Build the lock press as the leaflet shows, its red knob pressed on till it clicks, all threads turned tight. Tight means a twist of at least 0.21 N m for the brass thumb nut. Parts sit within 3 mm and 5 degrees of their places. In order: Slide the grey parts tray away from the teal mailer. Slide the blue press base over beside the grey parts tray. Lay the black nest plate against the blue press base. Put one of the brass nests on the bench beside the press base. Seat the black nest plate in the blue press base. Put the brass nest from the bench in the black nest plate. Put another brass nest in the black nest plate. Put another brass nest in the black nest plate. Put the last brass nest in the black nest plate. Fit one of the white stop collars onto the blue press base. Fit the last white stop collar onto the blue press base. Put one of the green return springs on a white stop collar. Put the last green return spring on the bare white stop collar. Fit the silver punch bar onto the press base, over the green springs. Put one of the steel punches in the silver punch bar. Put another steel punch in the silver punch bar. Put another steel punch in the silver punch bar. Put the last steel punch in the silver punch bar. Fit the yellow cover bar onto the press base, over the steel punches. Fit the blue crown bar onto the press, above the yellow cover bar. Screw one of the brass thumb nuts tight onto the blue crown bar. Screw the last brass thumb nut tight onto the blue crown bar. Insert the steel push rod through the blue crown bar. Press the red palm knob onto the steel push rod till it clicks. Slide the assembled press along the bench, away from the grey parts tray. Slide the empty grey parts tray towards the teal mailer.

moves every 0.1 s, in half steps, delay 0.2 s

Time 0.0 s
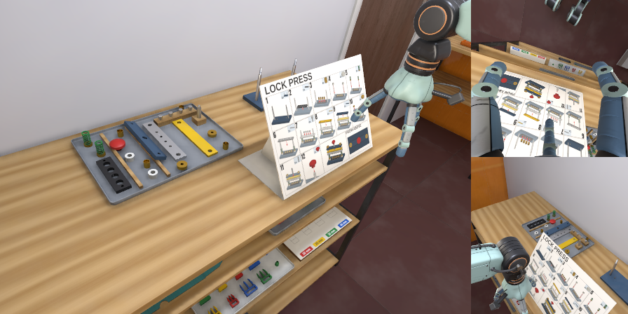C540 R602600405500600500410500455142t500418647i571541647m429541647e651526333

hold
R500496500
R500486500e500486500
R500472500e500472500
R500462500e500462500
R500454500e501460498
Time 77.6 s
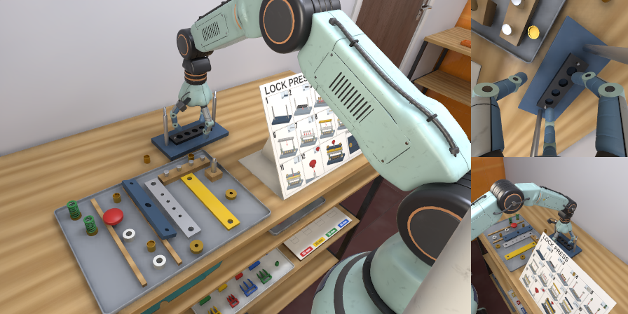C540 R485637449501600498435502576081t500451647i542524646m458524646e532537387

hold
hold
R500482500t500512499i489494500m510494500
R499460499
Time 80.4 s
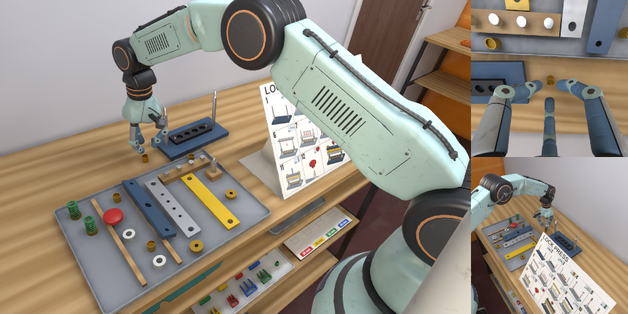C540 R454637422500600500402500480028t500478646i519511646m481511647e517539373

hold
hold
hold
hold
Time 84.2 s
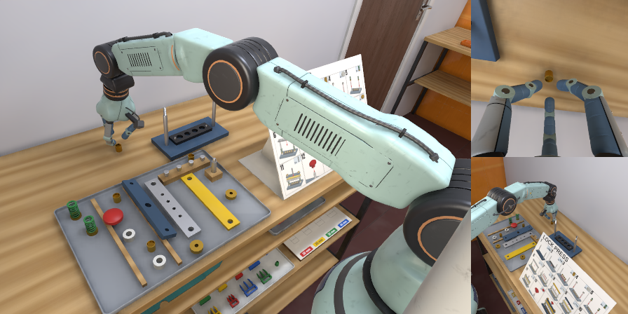C540 R431642433482597514408488463028t500478646i519511646m481511647e510560374

R500526500
R500510500
hold
hold
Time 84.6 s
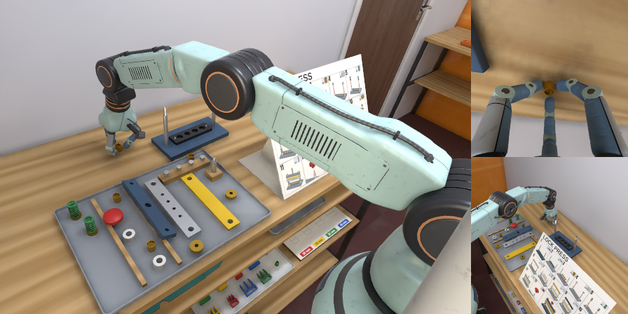C540 R431649433482597514408488463028t500478646i519511646m481511647e510564375

Rt500504500i496498500m504497500
hold
Rt500504500i496498500m504497500
Rt500504500i496497500m504497500
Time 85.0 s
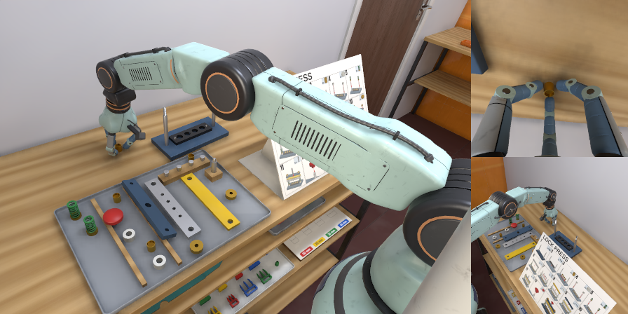C540 R431649433482597514408488463023t500481646i517510647m483510647e510563375

Rt500504500i496497500m504498500
Rt500504500i496497500m505498500
Rt500501500i498499499m502499499
Rt500504498i494497496m506496496
hold
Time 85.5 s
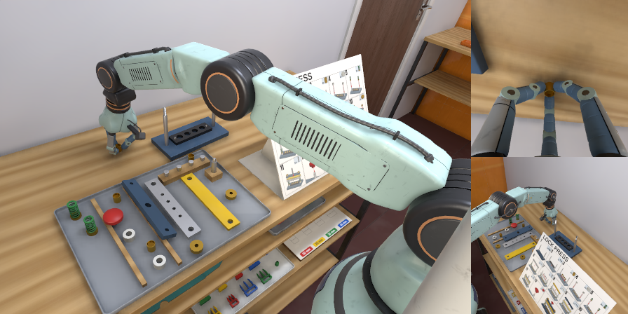C540 R431649433482597514408488463016t500484647i514508647m487508648e510563375

Rm505497497
Ri495497498
hold
hold
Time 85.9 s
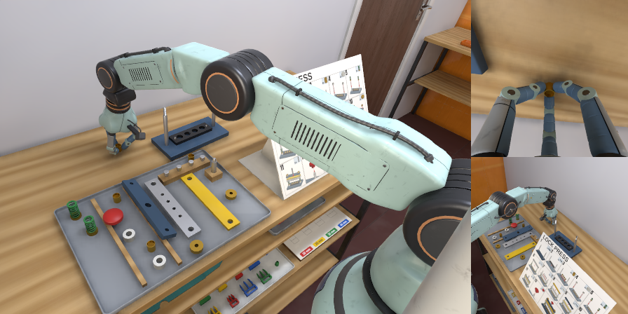C540 R431649433482597514408488463014t500484647i513508646m487507646e510563375

R500482500
R503462500500498500500
R509438502
R519422506
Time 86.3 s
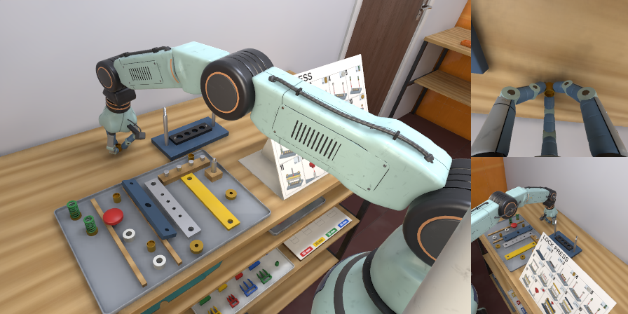C540 R431646433482597514408488463014t500484646i513508647m487507646e510560374

R534414510
R549414514500498500500
R559420518499496499500
R566430519499496499500
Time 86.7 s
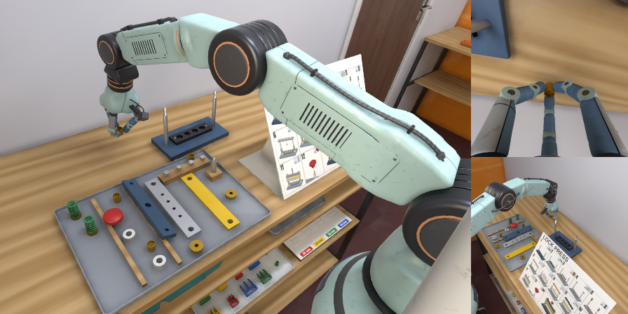C540 R435632434481597514408488463014t500484646i513508647m487507646e514548374

R575436522497496500500
R579440523497496500500
R581444524499494499500
R581452524
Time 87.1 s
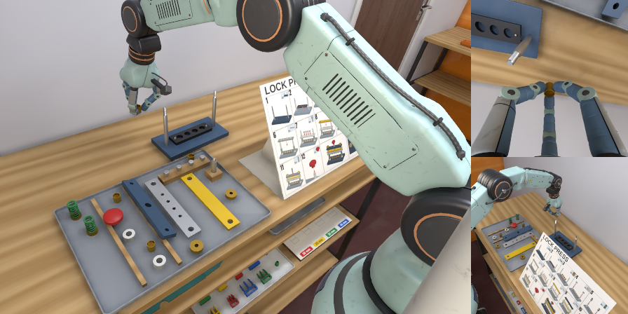C540 R451614439480597512410487460014t500484646i513508647m487507646e527527374

R572476522499496499500
R562502518500496500500
R546534515500496500500
R532560510
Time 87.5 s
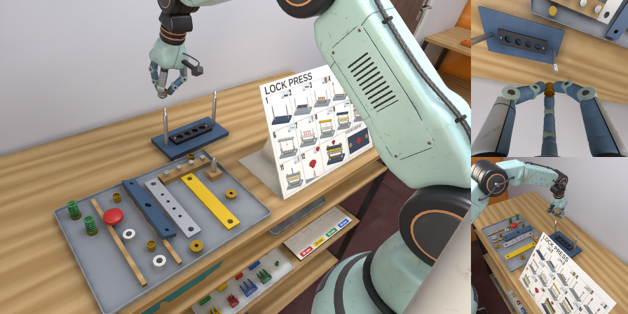C540 R468607444480597511411487456014t500484646i513508647m487507646e536518375

R516586506
R506596503i495496497m504498498
R501596501
R500584500500500500500
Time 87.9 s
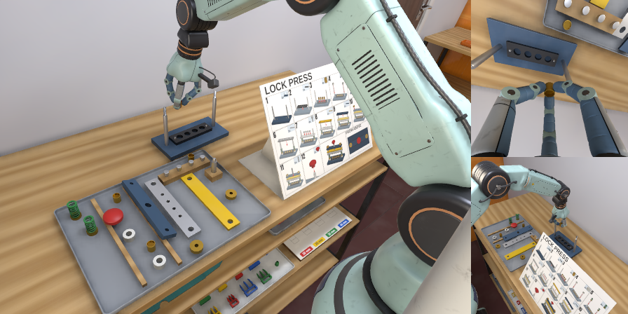C540 R474621446480597511412487455014t500484646i513508647m487507646e535523379

R501568499
R500550500
R500524500
hold
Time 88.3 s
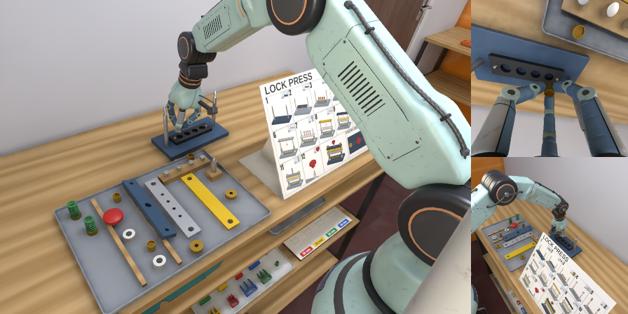C540 R474638446480597510412487455014t500484646i513507646m487507646e533530382

hold
hold
hold
R500502500
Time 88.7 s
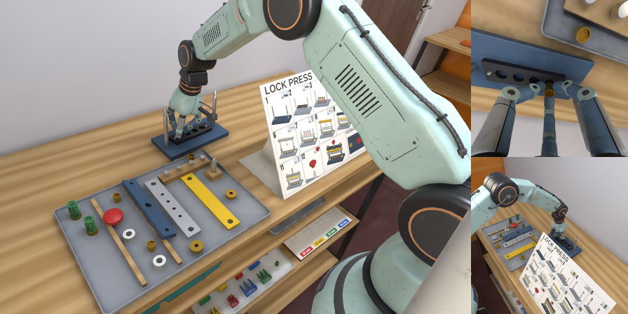C540 R474640446480597510412487455014t500484646i513507646m487507646e533531383

R500504500500500503500
R500506500
R500506500500500500500
R500508500t500505498m503497499
R499508499
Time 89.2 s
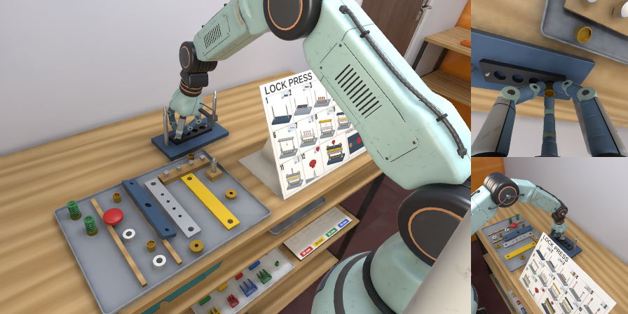C540 R474641446479597511412486455014t500484646i513507646m487507646e533531383

R500504500
hold
hold
hold
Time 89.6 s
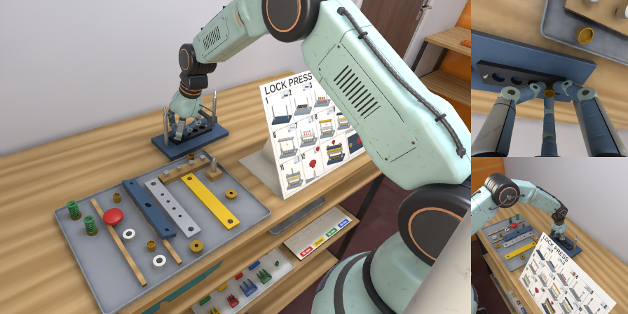C540 R474642446479597511412486455014t500485646i513508646m487507647e532532383

Rt500502499i498498499m502499499
Rt500499500i500499500m501500500
Rt500498500i502501500m498501500
Rt500497500i502501500m497501500
hold
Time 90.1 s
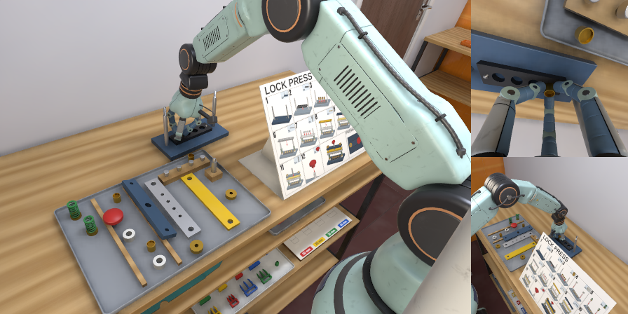C540 R474642446479597511412486455017t500484646i514508647m486507647e532532383

hold
hold
Rt500498501
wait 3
R500498500
R500482500t500498501
R500458500t500499500m499501500
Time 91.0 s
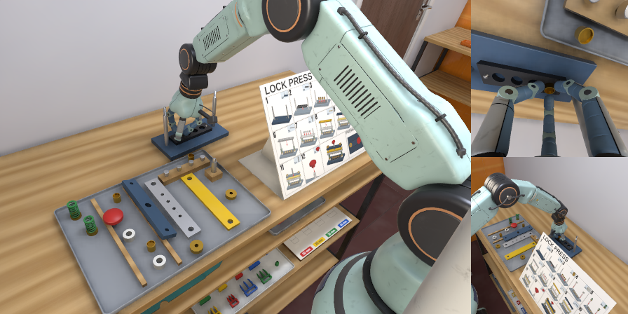C540 R474642446479597511412486455020t500482646i515509647m484508647e532532383

R500430500
R500410497t500498500i503502500m497503500
R499402486499502499500
R498406469499506499500t500498500i503502500
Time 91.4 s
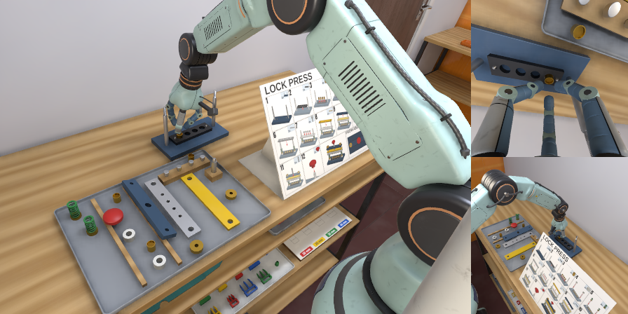C540 R474631446479597511412486455022t500480647i516509647m483509647e535524379

R497428446497510497500
R498454425493514496500
R495486410491516495500
R495508401493518493500
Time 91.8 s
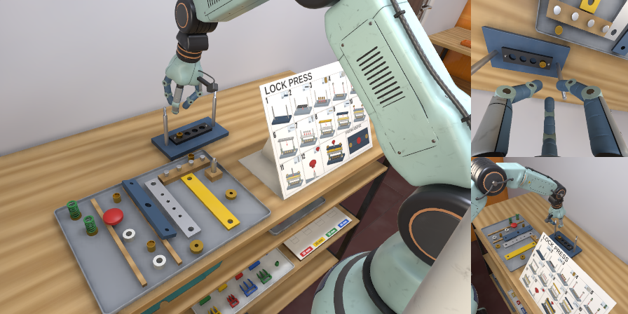C540 R473613437481598510409486460028t500478647i519511647m481511647e538513370

R496522394493520493500
R495526395493518496500
R495528395493518496500
R496528397493520493500
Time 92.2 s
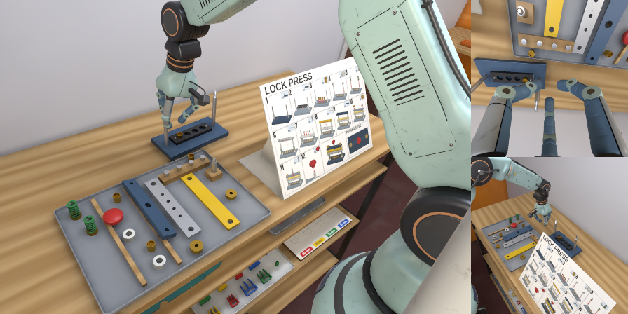C540 R472615415486599508404488474029t500478647i519511647m481511647e538506360

R496528397493520493500
R495528395494518495500
R496528394494518495500
R495528395493520493500
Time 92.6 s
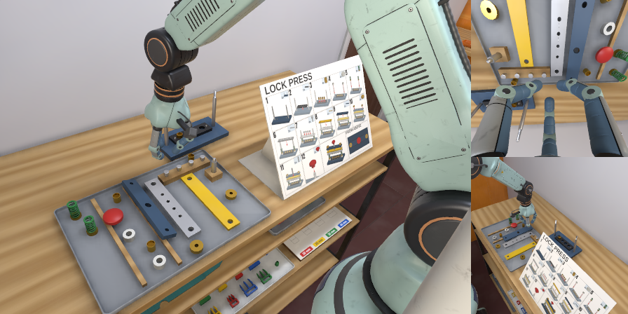C540 R471621392491599505401491489029t500478647i519511647m481511647e535503352

R495528398493520493500
R496530397495518493500
R496528402495518493500
R497528411494516495500
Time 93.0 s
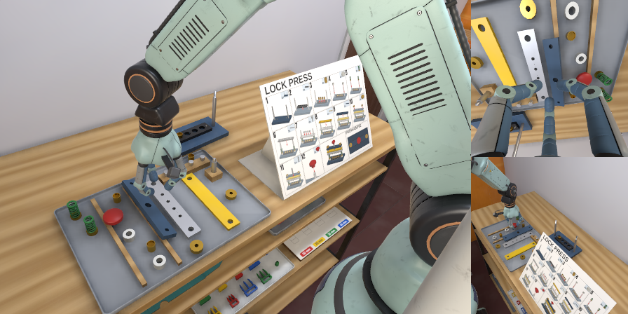C540 R470627369496600503400496504029t500478647i519511647m481511647e531503344

R497532435496512496500
R498534466
R498522487499502499500
hold
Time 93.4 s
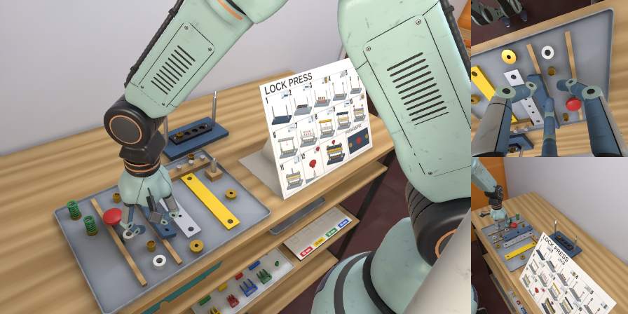C540 R470634352500600501401500515029t500478647i519511647m481511647e526506339

hold
hold
hold
R501514499
R501528499499500501500
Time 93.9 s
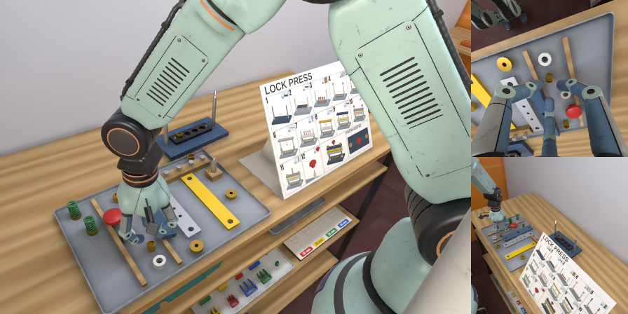C540 R470636351500600500401500515029t500478647i519511647m481511647e525506339

R500540500
R500544500
R500536500501502501500
R500524500
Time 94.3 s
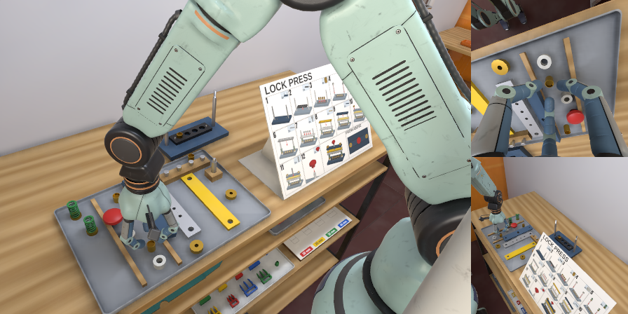C540 R470643351500600499401500515029t500478647i519511647m481511647e521511341

R500512500
hold
R500500500
Rt500506500i496497500m505497500
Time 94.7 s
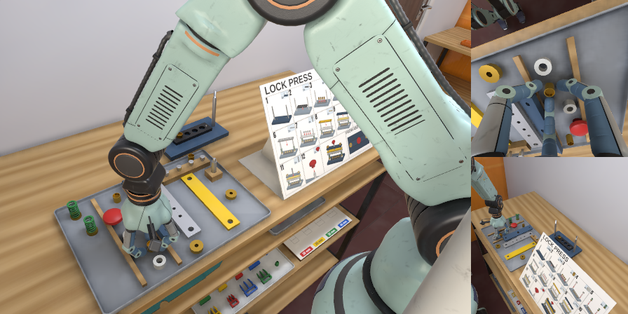C540 R470647351499600500401499516029t500478647i519511647m481511647e519512341

hold
Rt500506500i496497500m505497500
Rt500506500i495497500m506497500
Rt500506500i495498500m505497500
Rt500501499i499500499m502499499
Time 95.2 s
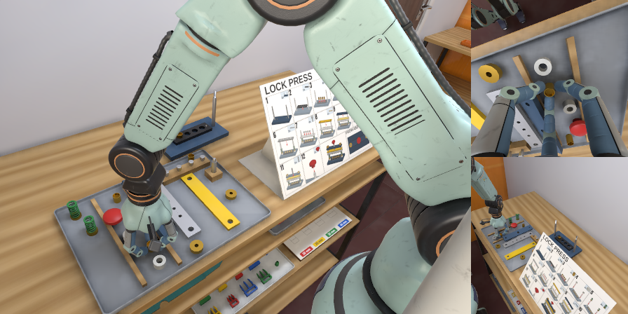C540 R470647351499600500401499516017t500484647i515508647m485508647e519512341

Rt500504497i495497497m506496496
Rt500505497i493496496m507496495
Ri494496497m507496496
hold
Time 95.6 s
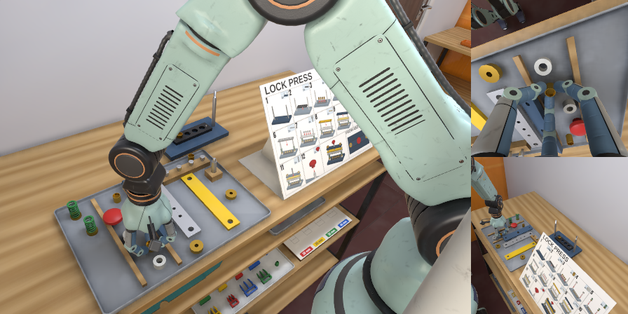C540 R470647351499600500401499516014t500486647i514508647m487508647e519512341

Rt500504498
Ri493497497m506496497
hold
R500490500
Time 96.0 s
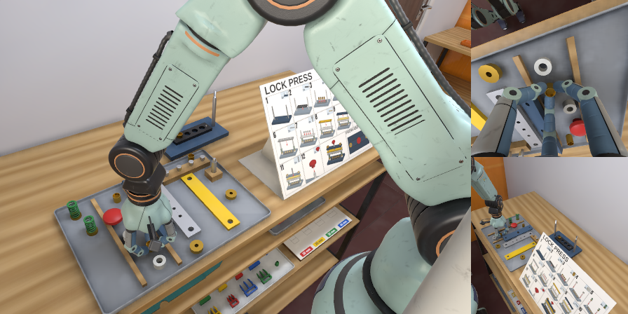C540 R470647351499600500401499516014t500486647i514507647m487508647e519512341

R500472500
R502456510500498500500
R506446527
R510452552499496499500
